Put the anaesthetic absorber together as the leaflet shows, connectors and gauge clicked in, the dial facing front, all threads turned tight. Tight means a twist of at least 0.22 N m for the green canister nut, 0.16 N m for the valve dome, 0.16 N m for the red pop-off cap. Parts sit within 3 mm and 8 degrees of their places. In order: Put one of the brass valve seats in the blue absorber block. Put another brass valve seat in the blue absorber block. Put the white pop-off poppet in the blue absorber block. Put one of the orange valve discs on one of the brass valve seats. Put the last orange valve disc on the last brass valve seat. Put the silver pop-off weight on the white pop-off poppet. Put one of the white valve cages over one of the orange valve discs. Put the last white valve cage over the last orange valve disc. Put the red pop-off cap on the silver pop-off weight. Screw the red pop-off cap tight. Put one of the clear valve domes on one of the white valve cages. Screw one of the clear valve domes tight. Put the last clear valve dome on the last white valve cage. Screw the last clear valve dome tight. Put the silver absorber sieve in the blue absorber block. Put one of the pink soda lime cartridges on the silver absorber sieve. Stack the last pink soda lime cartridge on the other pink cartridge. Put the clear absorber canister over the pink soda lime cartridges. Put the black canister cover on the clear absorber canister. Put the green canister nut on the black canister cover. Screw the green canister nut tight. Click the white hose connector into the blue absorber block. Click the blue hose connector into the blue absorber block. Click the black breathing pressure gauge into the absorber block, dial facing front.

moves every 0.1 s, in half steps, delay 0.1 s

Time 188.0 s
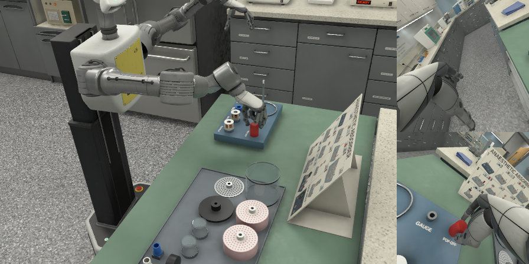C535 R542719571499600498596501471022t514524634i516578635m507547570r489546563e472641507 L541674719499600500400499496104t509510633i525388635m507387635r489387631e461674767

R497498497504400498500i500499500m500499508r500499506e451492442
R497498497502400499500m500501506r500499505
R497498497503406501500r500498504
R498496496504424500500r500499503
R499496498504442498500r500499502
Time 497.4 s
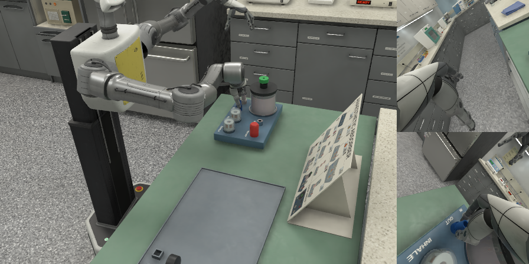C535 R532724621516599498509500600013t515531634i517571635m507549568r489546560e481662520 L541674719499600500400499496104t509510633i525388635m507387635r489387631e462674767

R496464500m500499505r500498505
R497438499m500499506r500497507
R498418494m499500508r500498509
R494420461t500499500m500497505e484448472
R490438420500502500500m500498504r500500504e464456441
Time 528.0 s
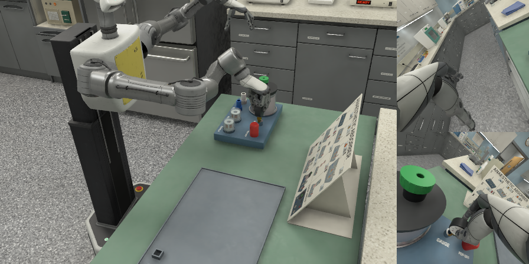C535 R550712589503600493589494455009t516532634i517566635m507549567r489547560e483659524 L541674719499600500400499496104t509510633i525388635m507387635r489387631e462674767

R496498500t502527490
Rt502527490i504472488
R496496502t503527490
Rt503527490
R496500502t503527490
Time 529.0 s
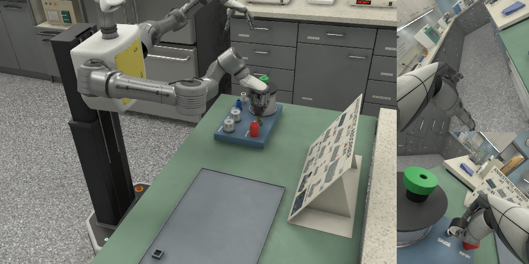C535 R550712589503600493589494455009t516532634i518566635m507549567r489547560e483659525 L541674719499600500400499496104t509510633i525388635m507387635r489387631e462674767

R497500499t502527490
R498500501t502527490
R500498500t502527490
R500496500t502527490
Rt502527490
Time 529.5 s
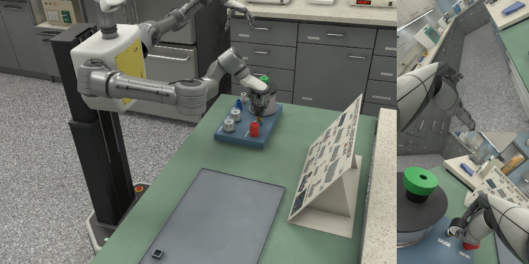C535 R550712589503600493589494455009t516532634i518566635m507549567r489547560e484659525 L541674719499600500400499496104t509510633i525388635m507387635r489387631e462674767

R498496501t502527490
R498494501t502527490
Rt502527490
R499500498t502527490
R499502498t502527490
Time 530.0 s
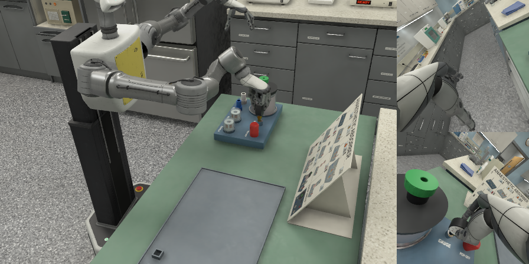C535 R551712590503600493589494455009t516532634i518566635m507549567r489547560e484659526 L541674719499600500400499496104t509510633i525388635m507387635r489387631e462674767

R497502499t502527490
R496502500t502527490
R496504500t502527490
R497504497t502527490i504472487
Rt502527490
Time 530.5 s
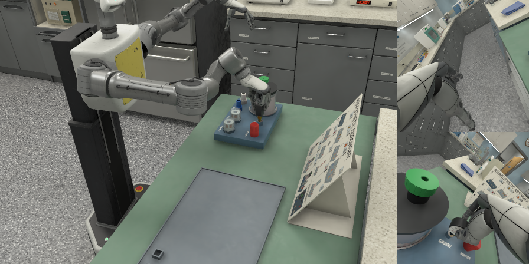C535 R551712590503600493589494455009t516532634i518566635m507549567r489547560e484659526 L541674719500600500400499496104t509510633i525388635m507387635r489387631e462674767

Rt502527490
Rt502527490i504473488
Rt502528490
R497502499t501528490
R497500497t501528490
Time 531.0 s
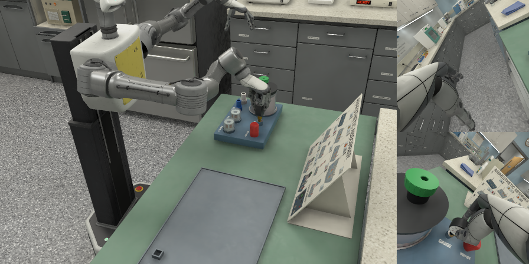C535 R551712590503600493589494455009t515532634i517565635m507549567r489547560e484659526 L541674719499600500400499496104t509510633i525388635m507387635r489387631e462674767

R498498496t501528490
Rt501528490
R497500499t501528490
R497502499t501528490
Rt501528490
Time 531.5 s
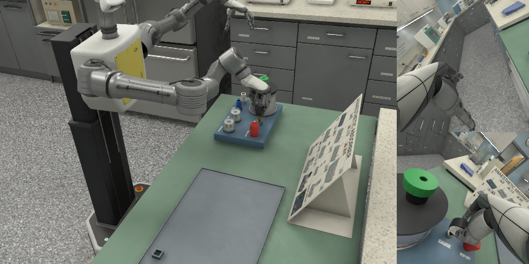C535 R551712590503600493589494455010t515532634i517565635m507549567r489547560e484659526 L541674719499600500400499496104t509510633i525388635m507387635r489387631e462674767

R497504499t501528490
R499502498t500528490
R498500496t500528490
Rt500528490
Rt500528490i505472488
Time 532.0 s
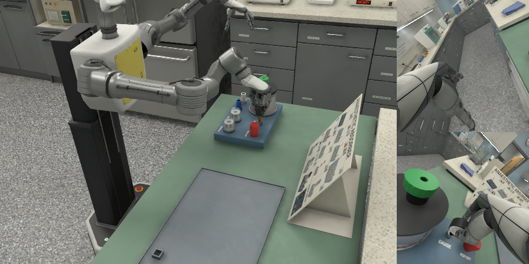C535 R551712590503600493589494455010t515532634i517565635m507549567r489547560e484659526 L541674719499600500400499496104t509510633i525388635m507387635r489387631e462674767

R497502497t500528490
Rt500528490
R497504499t500528490
R500502496t500528490
R500500496t500528490
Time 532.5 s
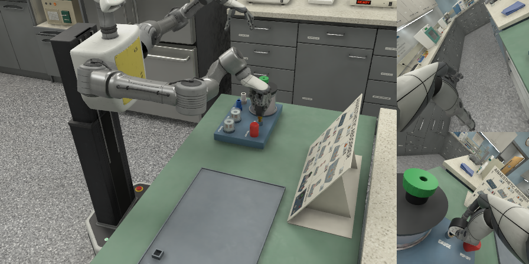C535 R551712590503600493589494455009t515532634i519565635m507549567r489547560e484659526 L541674719500600500400499496104t509510633i525388635m507387635r489387631e462674767

R497500499t500528490
Rt500528490
R497502499t500528490
Rt500528490
R497504497t500528490
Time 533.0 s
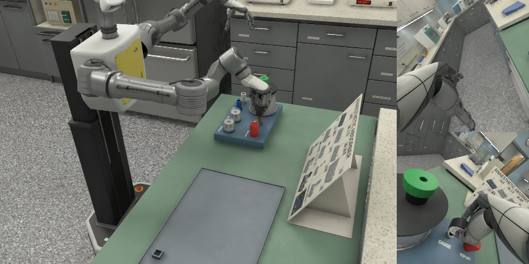C535 R551712590503600493589494455009t515532634i519565635m507549567r489547560e484659526 L541674719499600500400499496104t509510633i525388635m507387635r489387631e462674767

R498502496t500528490
R501500493t500528490
R501500491t500528490
R499498492t500528490
R500498496t500528490
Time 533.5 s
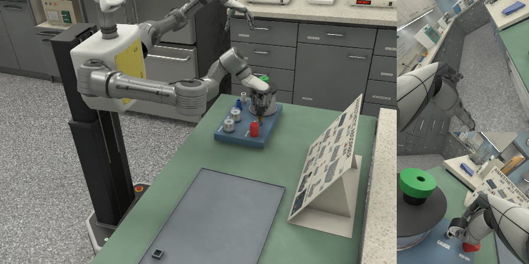C535 R552712589502600493589495455009t515532634i519565635m507549567r489547560e483659525 L541674719499600500400499496104t509510633i525388635m507387635r489387631e462674767

R498500501t500528490
Rt500528490
R496502500t500528490
Rt500528490
Rt500528490
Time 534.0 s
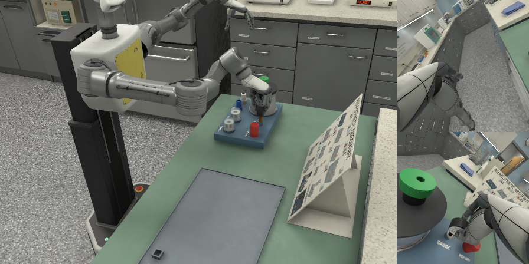C535 R552712589503600493589494455009t515532634i519565635m507549567r489547560e484659525 L541674719499600500400499496104t509510633i525388635m507387635r489387631e462674767

R498500494t500528490
R495500493t500528490i503473488
R495500493t500528490
R494496496t501528490
Rt500528490i505473488
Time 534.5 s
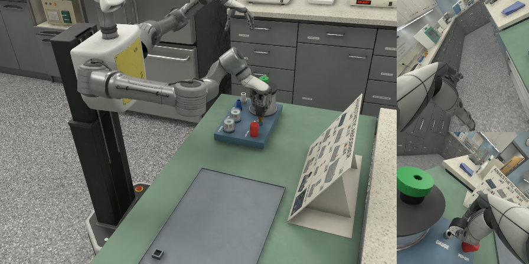C535 R551712588503600493589494455010t515532634i517565635m507549567r489547560e483659524 L541674719499600500400499496104t509510633i525388635m507387635r489387631e462674767

Rt500528490
R496496500t500528490
Rt500528490
R495498498t500528490
R497502497t500528490
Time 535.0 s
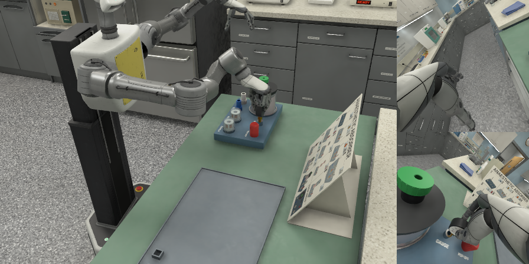C535 R551712588503600493589494455010t515532634i518565635m507549567r489547560e483659524 L541674719499600500400499496104t509510633i525388635m507387635r489387631e462674767

Rt500528490
R497502499t500528490
R497504499t500528490
R499502498t500528490
R499502498t500528490
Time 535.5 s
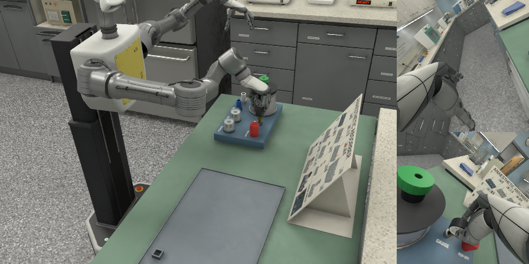C535 R551712588503600493589494455009t515532634i518565635m507549567r489547560e483659524 L541674719499600500400499496104t509510633i525388635m507387635r489387631e462674767

Rt500528490
Rt500528490
Rt500528490
Rt500528490
Rt500528490
R497502499500502500500t500528490
R497504499t500528490i504472487
R497508499t500528490
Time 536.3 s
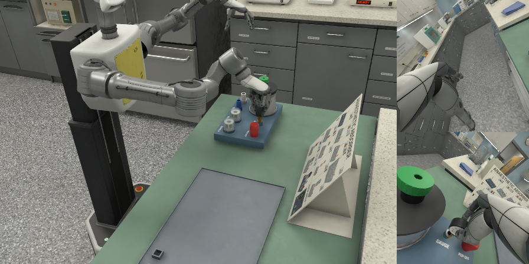C535 R551712588503600493589494454009t515532634i518565635m507549567r489547560e483660525 L541674719499600500400499496104t509510633i525388635m507387635r489387631e462674767

R497512497t500528490
R498516496t500528490i504473488
R498498496t500528490
Rt499528490
Rt499528490
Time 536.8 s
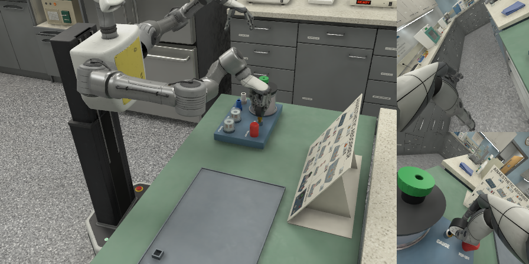C535 R551712588502600493589494454010t515531634i517565635m507549567r489547560e483660525 L541674719499600500400499496104t509510633i525388635m507387635r489387631e462674767

Rt499528490
Rt499528490
Rt499528490
R497502497t499528490
R497510497t499528490
R497518497t499528490
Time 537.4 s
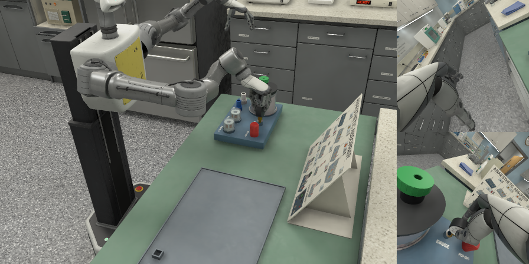C535 R551712588503600493589494454010t515531634i517565635m507549567r489547560e483660525 L541674719500600500400499496104t509510633i525388635m507387635r489387631e462674767

R497524497t499528490
R498528496t503529490i505474489
R498528494t503529490
R500504496t503529490
R495482498t503529490
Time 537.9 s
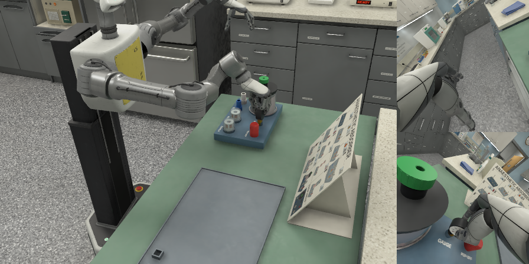C535 R551715588502600493589495454010t515531634i517565635m507549567r489547560e483662525 L541674719499600500400499496104t509510633i525388635m507387635r489387631e462674767

R496474500t503529489
R498480501t503529489
Rt503529489
Rt503529489
Rt503528489
R497494499t503528489
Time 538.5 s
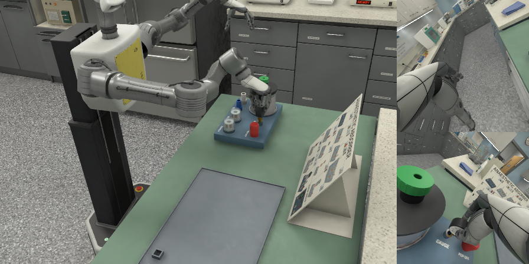C535 R551712588502600493589494454010t515532634i517565635m507549567r489547560e483660525 L541674719499600500400499496104t509510633i525388635m507387635r489387631e462674767

R497490499t503528490
R497488499t503528490
Rt503528490
Rt503528490
Rt503528490
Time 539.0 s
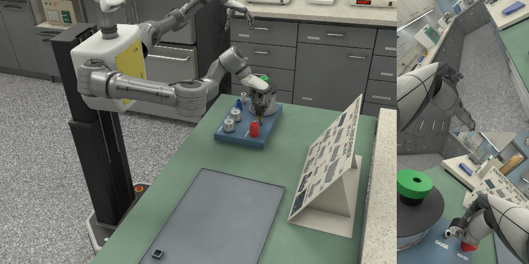C535 R551711588502600493589494454010t515532634i517565635m507549567r489547560e483660525 L541674719499600500400499496104t509510633i525388635m507387635r489387631e462674767

Rt503528490
R496498502t503528490
R495498504500496500500t503528490
R495498509500492500500t503528490
R496500506t503528490
R496504502t503528490
R497508499t503528490
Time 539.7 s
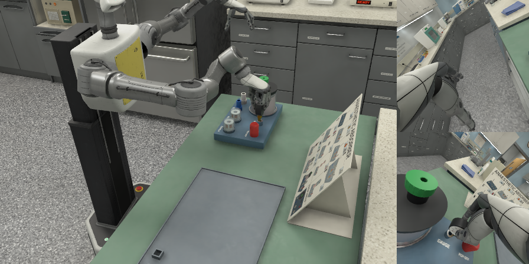C535 R551711590503600493590494457010t515532634i517565635m507549567r489547560e483660525 L541674719499600500400499496104t509510633i525388635m507387635r489387631e462674767

R497508499t503528490
R497508497t503528490
R497512497t503528490e501500502
R497498499t503528490e502498504
R498496496t503528490e502506504
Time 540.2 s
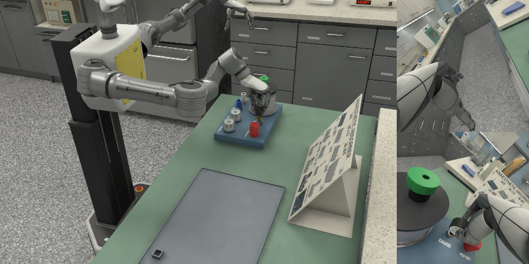C535 R551712590503600493590494457010t515532634i517565635m507549567r489547560e484660525 L541674719500600500400500496104t509510633i525388635m507387635r489387631e462674767

Rt503528490i505473488
Rt503528490
Rt503528490
Rt503528490
R497502499t503528490
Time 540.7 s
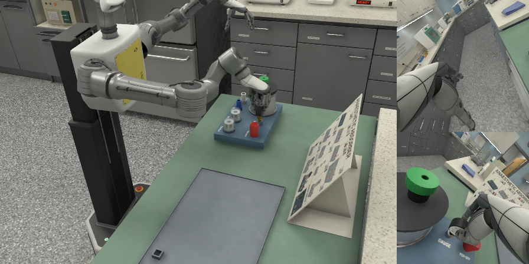C535 R551712590502600493590495457010t515532634i518565635m507549567r489547560e483661525 L541674719500600500400499496104t509510633i525388635m507387635r489387631e462674767

R497510497t503528490
R497516497t503528490
R497524497t503528490
R497528497t503528490
Rt503528490
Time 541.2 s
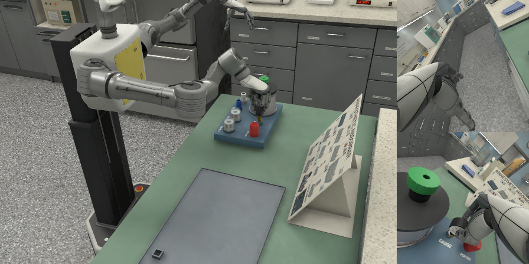C535 R551713590504600493590494457009t516532634i518565635m507549567r489547560e483662525 L540674719500600500400500496104t509510633i525388635m507387635r489387631e462674767

R497518493t503528490
R497504493t503528490
R495496493t503528490
R496496495t503528490
Rt503528490
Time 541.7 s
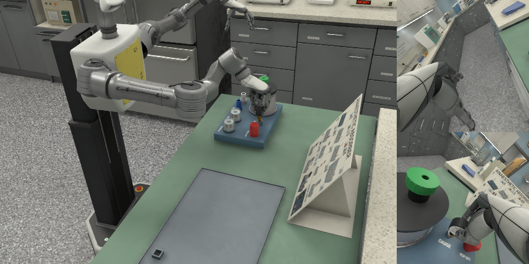C535 R551712590502600493590495457009t515532634i518565635m507549567r489547560e483661525 L541674719499600500400499496104t509510633i525388635m507387635r489387631e462674767

R496498500t503528490i504474489
Rt503528490
Rt503529490
R497496499t503528490
R497492499t503528490
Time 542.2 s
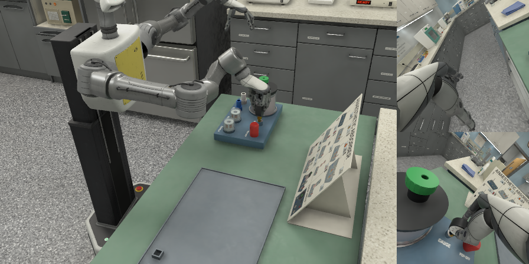C535 R551712590503600493590495457010t515532634i517566635m507549567r489547560e483661525 L541674719499600500400499496104t509510633i525388635m507387635r489387631e462674767

R497488499t503528490
R497490499t503529490
R497494499t503529490
Rt502528489i505473488
Rt502528489
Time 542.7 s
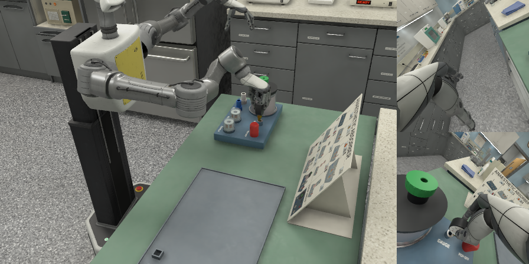C535 R551711590503600493590495457009t515532634i517566635m507549567r489547560e483660525 L541674719499600500400499496104t509510633i525388635m507387635r489387631e462674767

Rt502528489
R497498497504500498500t502528490
R496496495509498496500t502528490
R495496493515498494500t502528490
R495498493521498493500t502528490e485512470
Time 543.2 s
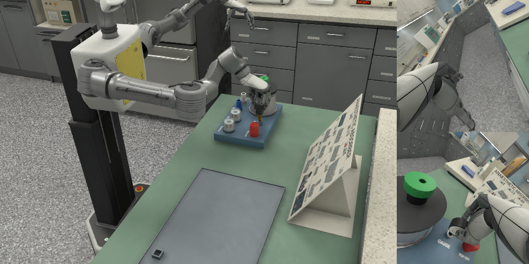C535 R551710589505600497590495457009t516532634i519566635m507549567r489547560e482662521 L541674719499600500400499496104t509510633i525388635m507387635r489387631e462674767

R496498491523498492500t502528490e481516465
R496498491523498492500t502528490
R497498493517498495500t502528490
R498498494512498497500t502528490
R497498497507500497500t502528490
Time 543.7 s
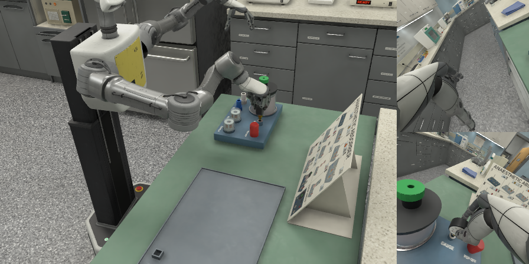C535 R551710588510598515591497458009t516532634i519566635m507549567r489547560e477666513 L541674719499600500400499496104t509510633i525388635m507387635r489387631e461674767

R497500499t502528490
Rt503528490
Rt503528490
Rt503528490
R497500497499502503500t503528490
R497504497499506503500t503528490
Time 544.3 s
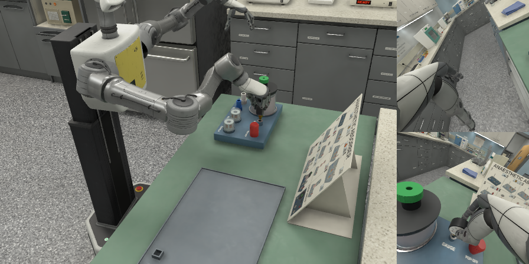C535 R551711588511598517591497458009t516532634i519566635m507549567r489547560e476667513 L541674719499600500400499496104t509510633i525388635m507387635r489387631e461674767

R497506499t503528490
R496508500t503528490
R497508499t503528490
R497508499t503528490
R497510499t503528490
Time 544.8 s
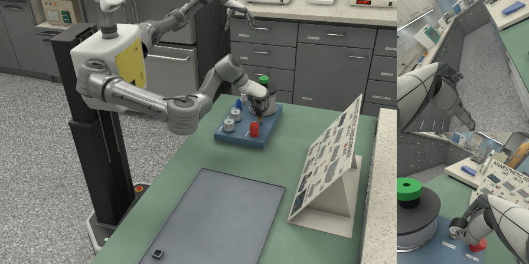C535 R551713588510598517590498456009t516532634i519566635m507549567r489547560e477669513 L541674719499600500400499496104t509510633i525388635m507387635r489387631e461674767

R497510499t503528490
R497508499t503528490
R497508499t503528490
R497510499t503528490
R497498499t503528489
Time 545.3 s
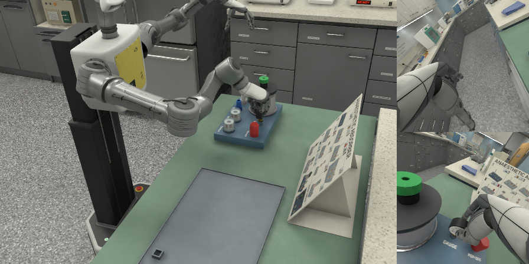C535 R551716588511598517590498456009t516532634i519566635m507549567r489547560e476671514 L541674719500600500400499496104t509510633i525388635m507387635r489387631e461674767

Rt503528490
Rt503528489
Rt503528490
Rt503528490
Rt503528490
Rt504528489
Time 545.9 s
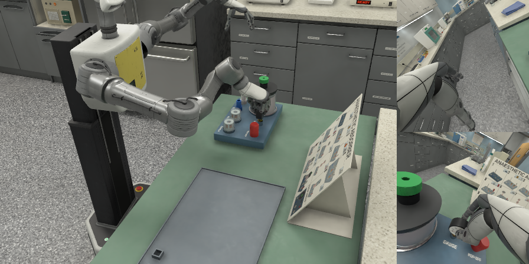C535 R551716588510598517590498456009t516532634i519566635m507549567r489547560e476670514 L541674719499600500400499496104t509510633i525388635m507387635r489387631e461674767

R497504497t504528489
R497512497t504528490
R497518499t504528490
R497524499t504528490
R497526499t504528490
R497524499499500503500t503528490
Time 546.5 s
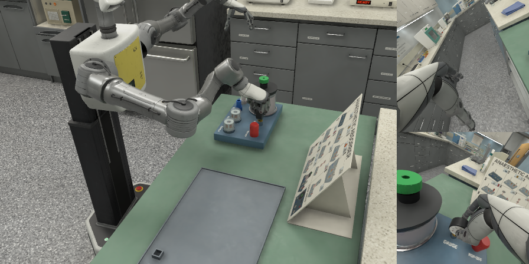C535 R551716588511598517590497456009t516532634i519566635m507549567r489547560e476672514 L540674719500600500400500496104t509510633i525388635m507387635r489387631e462674767

R499512498t503528490
R499498498t503527490
R497494499t503528490
R497494499t503528490
Rt503528490
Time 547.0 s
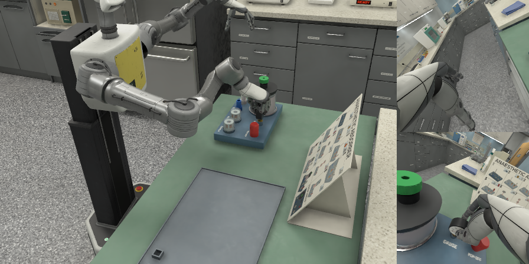C535 R551716588510598517590498456009t515532634i519565635m507549567r489547560e476671514 L541674719499600500400499496104t509510633i525388635m507387635r489387631e462674767

Rt503529490i503474489
Rt503526491i503476490
Rt501512497i501489496
R497496499500498500500t500499500i499500500
Ri497500500
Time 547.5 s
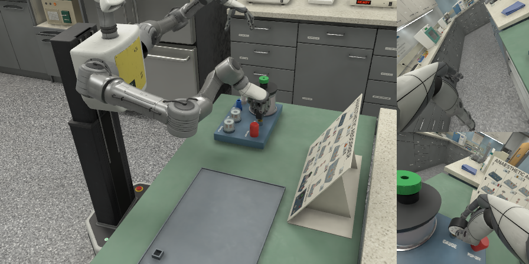C535 R551716588510598516590498456011t515531634i519567636m507549567r489547560e476671514 L541674719499600500400499496104t509510633i525388635m507387635r489387631e461674767

R497496499500500500500t500499500i499500500
Ri500500499
Rt500499499i500501499
Rt499495499i500506499m500499502r500499502
Ri498508500m500499506r500498505
R497486497t500498500i498506500m500499506r500497507
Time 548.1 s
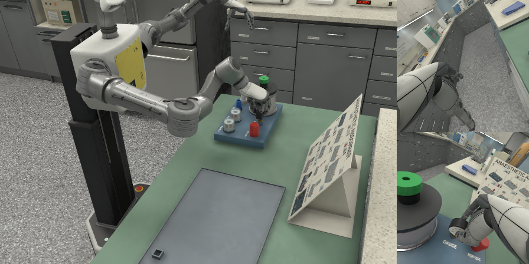C535 R551715588510598516590498456017t515527633i519571635m507548568r489546561e477671514 L541674719499600500400499496104t509510633i525388635m507387635r489387631e461674767

R497466497t500501501m500500506r500498507
R495444498498494501500m499500506r500499505e503462497
R493428499496484502500m499500506r500500504e501446493
R486420497496474502500m500500502e492444482
R476418495494468502500m500500502e487442475
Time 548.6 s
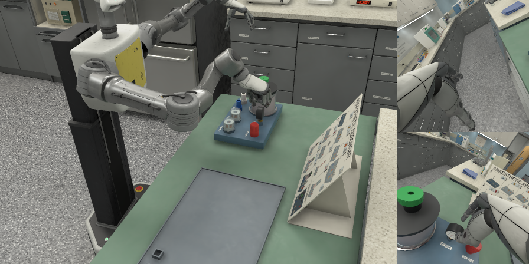C535 R550702588508599515593498464019t515527634i517576635m506547578r489544571e476660511 L541674719499600500400499496104t509510633i525388635m507387635r489387631e461674767

R463422494493466503500m500500502
R449428493492464501500m500500502
R437442490494464501500m500500501
R429452487494464502500
R422464485493464503500
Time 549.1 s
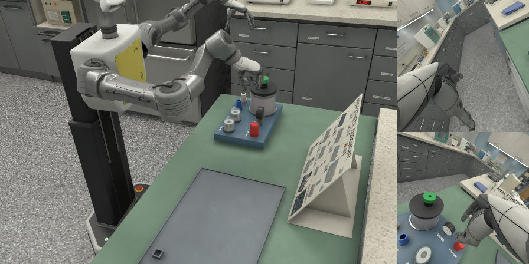C535 R537684586503599510600498496019t515527634i517576635m507547580r489544571e468648501 L541674719499600499400499496104t509510633i525388635m507387635r489387631e461674767

R418476485492466501500
R416484486494466501500
R417490488494466501500
R423496487494468501500e456484464
R432498488494472502500e461486471
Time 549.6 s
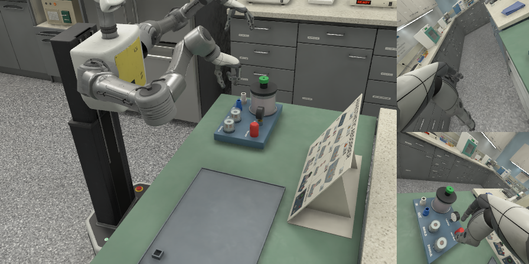C535 R515679583501600503596498528019t515527634i517576635m507547580r489544571e456643490 L541674719499600499400499496104t509510633i525388635m507387635r489387631e461674767

R444500491496478502500
R457500492496482502500
R473498494498490501500
R488500498
hold
